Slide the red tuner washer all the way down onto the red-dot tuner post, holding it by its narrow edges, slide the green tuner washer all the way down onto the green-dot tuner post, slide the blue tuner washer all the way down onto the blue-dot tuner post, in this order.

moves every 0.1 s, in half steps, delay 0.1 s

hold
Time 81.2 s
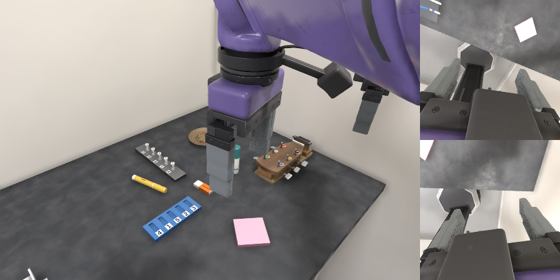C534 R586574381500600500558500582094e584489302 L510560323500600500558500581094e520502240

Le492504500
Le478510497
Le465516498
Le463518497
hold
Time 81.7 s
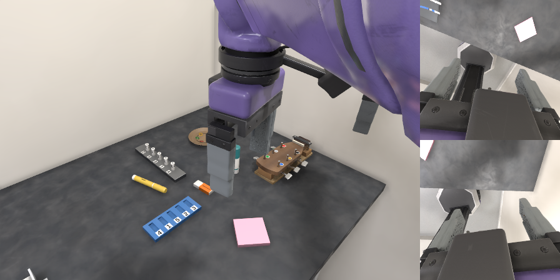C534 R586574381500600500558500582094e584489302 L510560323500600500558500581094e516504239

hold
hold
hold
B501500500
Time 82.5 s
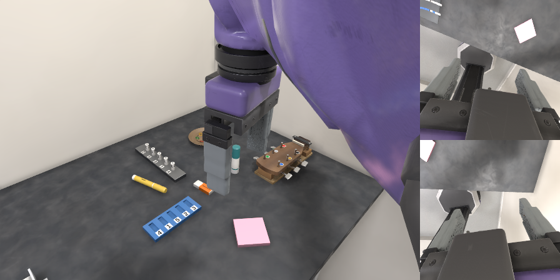C534 R583574382500600500557500582094e581489304 L508559324499600500558500582094e512505241

B556501513
B563501515
B568501516
B570501514
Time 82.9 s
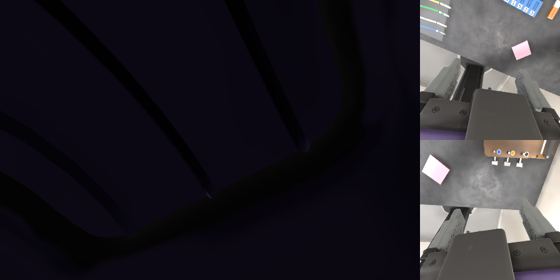C534 R557575396500600500554500584094e555489319 L484560335500600500555500584094e489505253

B569501516
B565501515
B560501513
B551501511
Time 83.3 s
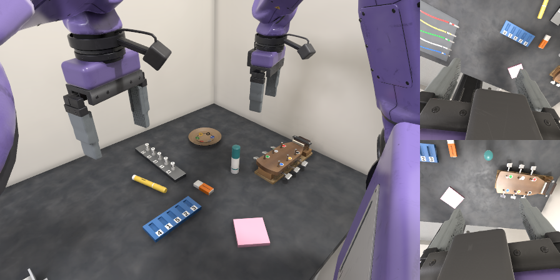C534 R531575408500600499551500586094e535489330 L460560345500600500551500586094e471505261

B541500509
B528500506
B515500503
hold
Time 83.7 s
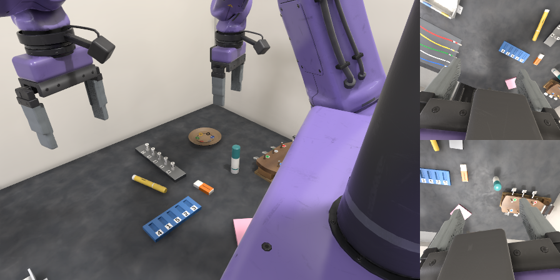C534 R511575416501600499549500587094e519489338 L442560351500600500549500587094e456505268

hold
hold
hold
hold
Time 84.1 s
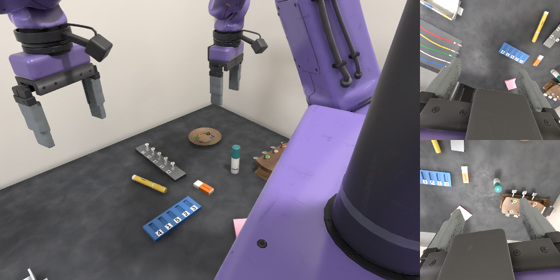C534 R511574416500600500549500587094e518489338 L443559351500600500549500587094e456505268

hold
hold
hold
hold
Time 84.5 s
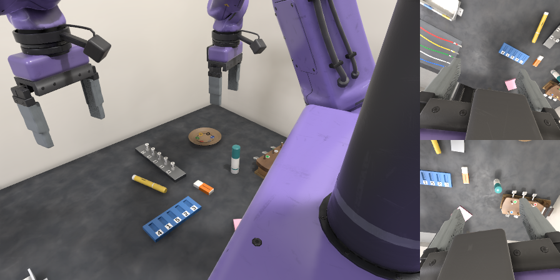C534 R511575416500600500549500587094e518489338 L442560351500600500549500587094e456505268

hold
hold
R497504518502514501500
R493508536504528501500
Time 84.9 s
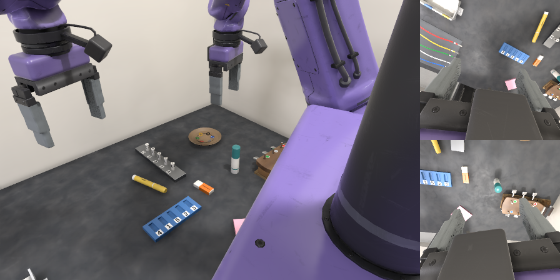C534 R511574416500600500549500587094e518489338 L442560351500600500549500587094e456505268

R490512551508542500500
R488514557508548500460
R486516558508548500460
R488516559508548500460
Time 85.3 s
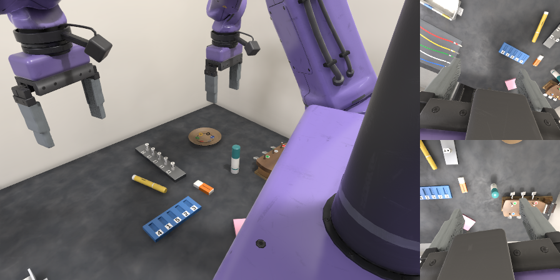C534 R509576424500600503567497575079e514492345 L442560351500600500549500587094e456505268

R488514559510548501460
R488514559510548501460e468530536
R488514557510548501462e468532534
R488514557510550501500e470534537
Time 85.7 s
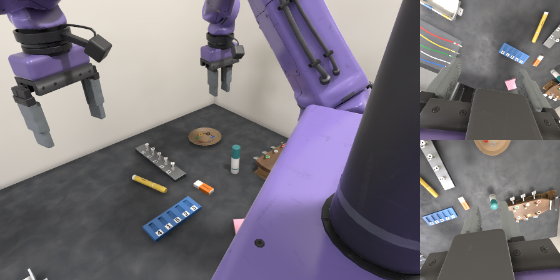C534 R508578432501600507582495557018e510495349 L442560351500600500549500587094e456505268

R488516557510550501500e474534536
R488516559510550501500e477534539
R490518558508548500500e479536540
R490518558508548500500e479538540
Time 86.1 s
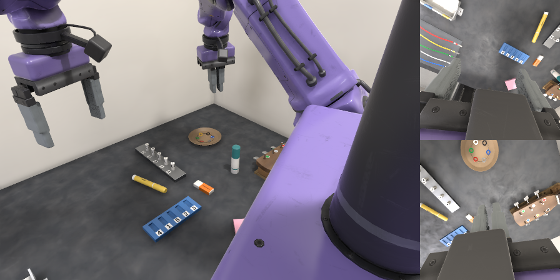C534 R506581442504599511595493531011e506501356 L442560351500600500549500587094e456505268

R491522556510548503500e479540540
R489524555510548503500
R490526553510548501500
R490528551510548501500
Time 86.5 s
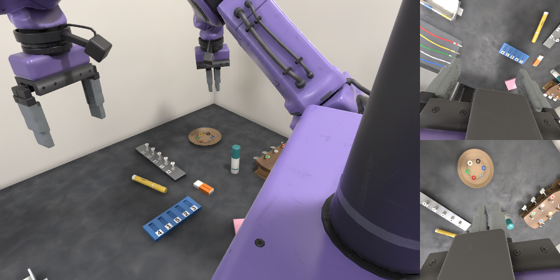C534 R504584451507599514600493504011e503507362 L442560351500600500549500587094e456505268

R491532550510548501500
R492536546510548501500
R493540544508548500500
R494542540508548500500
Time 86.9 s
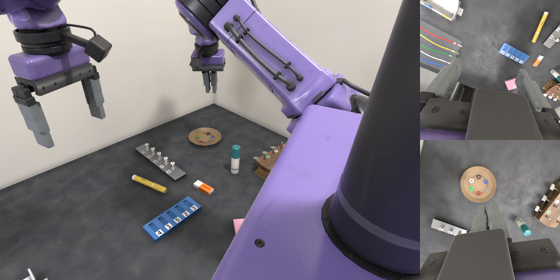C534 R502590460511598517596494473011e500516370 L442560351500600500549500587094e456505268

R495546536508548500500
R495550530510548501500
R496554526510548501500
R498556520510548503500e488554519
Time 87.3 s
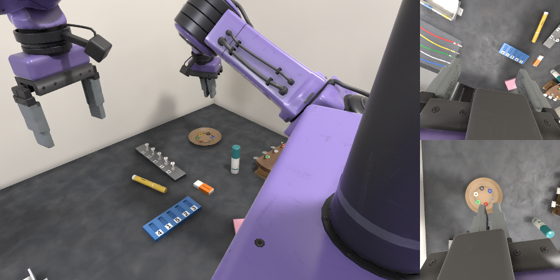C534 R502597466516597518587495451011e499522374 L442560351500600500549500587094e456505268

R500556515510548503500
R500558508508546500500
R501560504506534500500
R500560500504520501500
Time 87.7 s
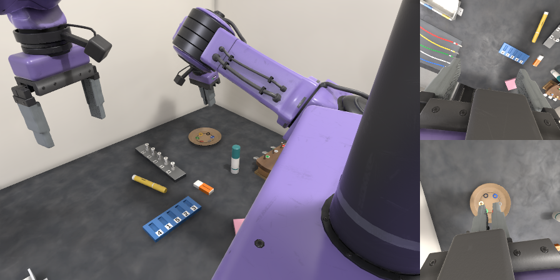C534 R501606468520596518571499429011e497531378 L442560351500600500549500587094e456505268

R500548500
R500530500
R500514500
hold
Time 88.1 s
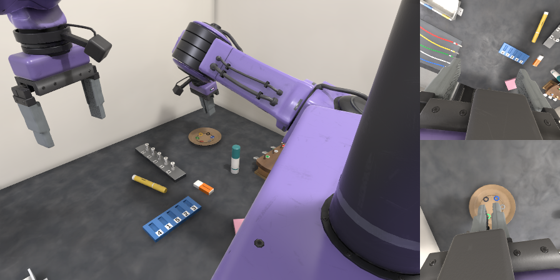C534 R502615469521596517564500423011e497536379 L442560351500600500549500587094e456505268

hold
hold
R501476498500500500506
R501454498
R501434498
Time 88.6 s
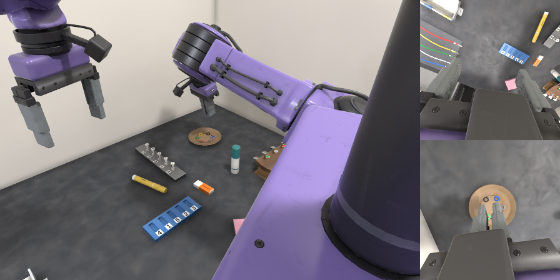C534 R501614469521596518564500423017e497535379 L442560351500600500549500587094e456505268

R501436498
R501452498
hold
hold
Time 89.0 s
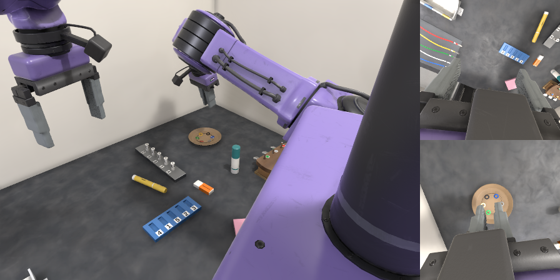C534 R501605468521596518564500423017e497530378 L442560351500600500549500587094e456505268

hold
hold
hold
R494518494500494500494e488514492
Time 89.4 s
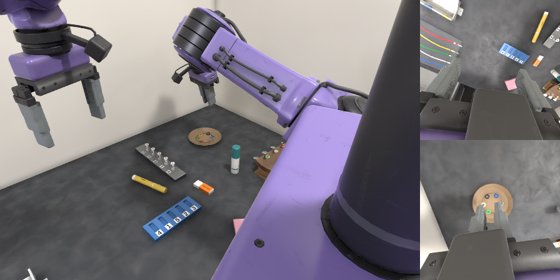C534 R501604468521596518564500423017e498530378 L442560351500600500549500587094e456505268

R485540487500486500500e481518486
R479562481501476498500
R476574478501470498500
R479580481500466500500
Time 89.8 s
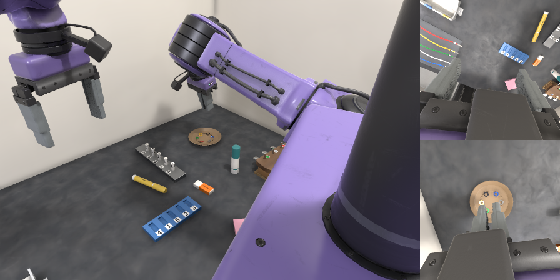C534 R499610467520596519570500429011e495532376 L442560351500600500549500587094e456505268

R481582486500464500500
R488584492500464500500
R491586495500464500500
R497578497500468500500
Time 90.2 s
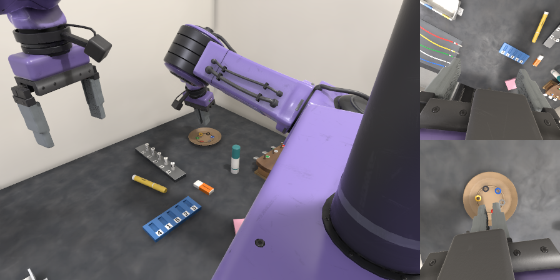C534 R496625464515596523584500446011e493537375 L442560351500600500549500587094e456505268

R499566497500474500500e498532508
R498542499502484501500e498522506
R500522500e497514501
hold
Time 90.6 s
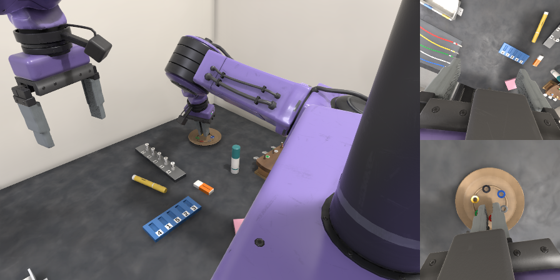C534 R496634464513596525590499456011e493541376 L442560351500600500549500587094e456505268

hold
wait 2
R500504500500498500500
R500508500
R500512500
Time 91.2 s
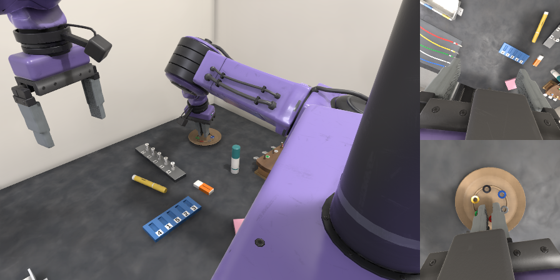C534 R496634464512596525590500457011e493542377 L442560351500600500549500587094e456505268

R500514500500498500500
R500516500
R500514500
R499512497
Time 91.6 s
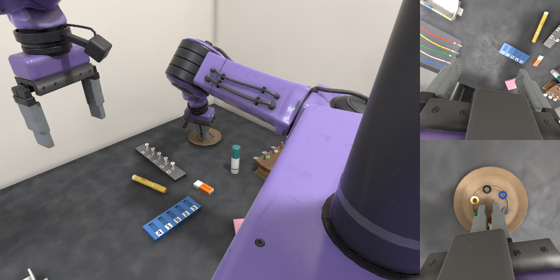C534 R496637464512596525591500458011e493543377 L442560351500600500549500587094e456505268

hold
R497502495
R498500493
R497500491
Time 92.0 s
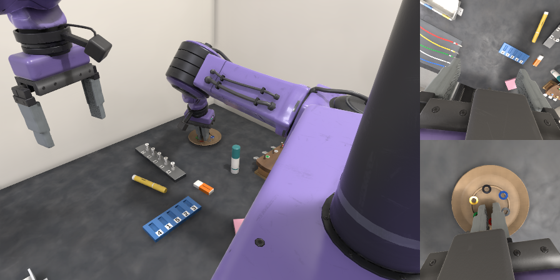C534 R496638464512596525591500458011e493544377 L442560351500600500549500587094e456505268

hold
R496498492
hold
hold
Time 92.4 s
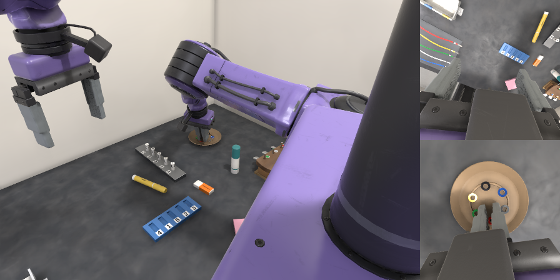C534 R495638463512596525591500458011e492543376 L442560351500600500549500587094e456505268

hold
hold
hold
R500500500
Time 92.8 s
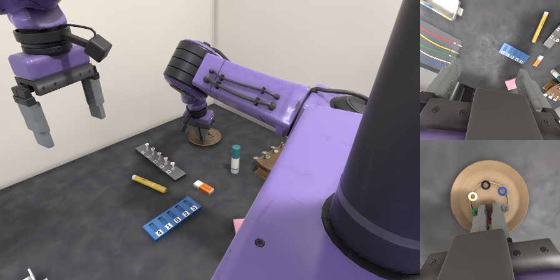C534 R495638462512596525591500458011e492543376 L442560351500600500549500587094e456505268

hold
R501500503
hold
hold
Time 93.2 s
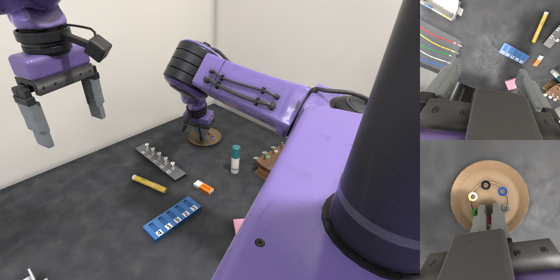C534 R495638463512596525591500458011e492543376 L442560351500600500549500587094e456505268

R501498503
R502494501
R500490500500498500500
R498490499502484501500
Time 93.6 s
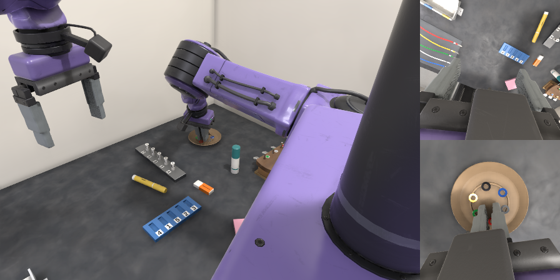C534 R495638463512596525591500458011e493543376 L442560351500600500549500587094e456505268

R495492496504468499506
R495494494506456500500
R494496494507452498500e502470492
R494496494507450498500e507470498
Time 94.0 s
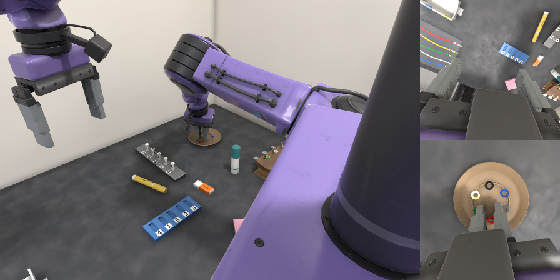C534 R495636463508596528595501470017e493540376 L442560351500600500549500587094e456505268

R492498493509450499500e508472500
R493498496508450500500
R494500494508450500500
R493498496506450500500
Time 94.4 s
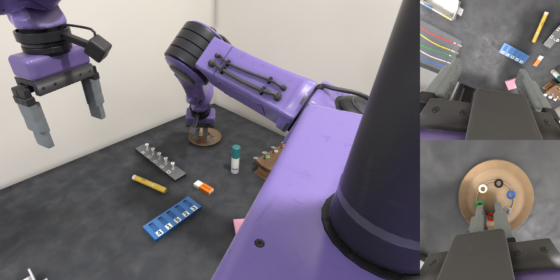C534 R493636462500594534600501498017e494535375 L442560351500600500549500587094e456505268

R494498494507450498500
R495498494504464499500
R497500497
hold
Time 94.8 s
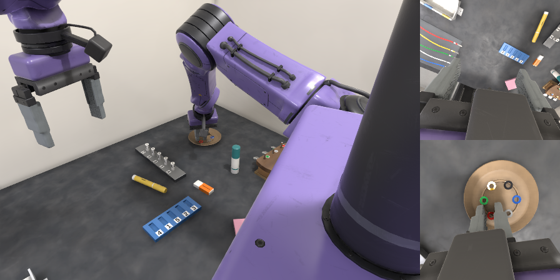C534 R492636461490593536597500526017e500528379 L442560351500600500549500587094e456505268

hold
hold
hold
R500502500
R500504500
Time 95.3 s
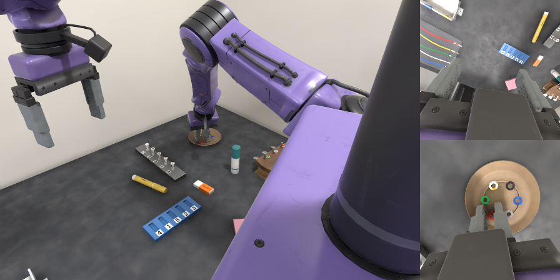C534 R492636461489593536596500527017e501528380 L442560351500600500549500587094e456505268

R500506500
R500508500
hold
R501506498
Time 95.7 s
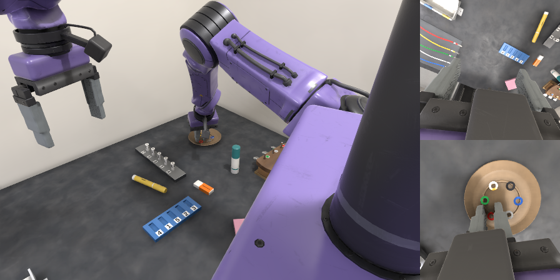C534 R492637461490593536596500527017e501528380 L442560351500600500549500587094e456505268

hold
hold
hold
R498500499500500500495
hold
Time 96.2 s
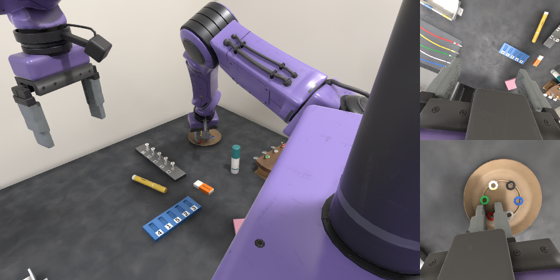C534 R492638461490593536596500527017e501529380 L442560351500600500549500587094e456505268

hold
R500500500
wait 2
R505488497
R509472497
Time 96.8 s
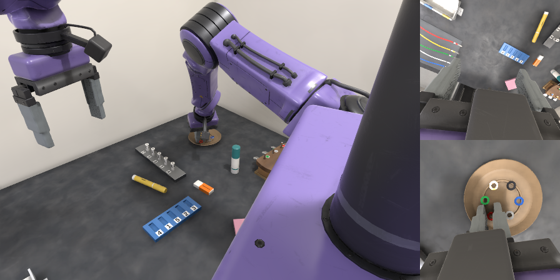C534 R492638461490593536596500527014e501529380 L442560351500600500549500587094e456505268

R519448493
R528428490
R545414483e516432467
R560410477e524424463
